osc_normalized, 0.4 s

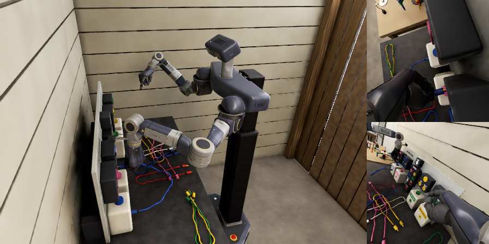R 406 -428 333, 12 32 -94, 76 58 30, 0, tips 33 78 94, 29 110 121, 6 41 64, -10 38 59, -22 37 54. L 578 225 232, 30 -54 -79, 27 -74 61, 2, tips 15 -36 126, 24 -51 126, 7 -55 127, -10 -41 61, -21 -40 56. Base. Camera 567 1184 1014, -22 -83 -51, -97 24 2

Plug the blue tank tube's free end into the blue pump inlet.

[-0.003, 0.000, 0.001, 0.000, 0.000, 0.000, 1.00, 0.000, 0.000, 0.000, 0.000, 0.000, 0.000, 0.000, 0.000, 0.000, 0.000, 0.000, 0.000, 0.000, 0.000, 0.000, 0.051, 0.002, 0.016, 0.000, 0.000, 0.000, 1.00, 0.000, 0.000, 0.000, 0.000, 0.000, 0.000, 0.000, 0.000, 0.000, 0.000, 0.000, 0.000, 0.000, 0.000, 0.000, 0.000, 0.000, 0.000]
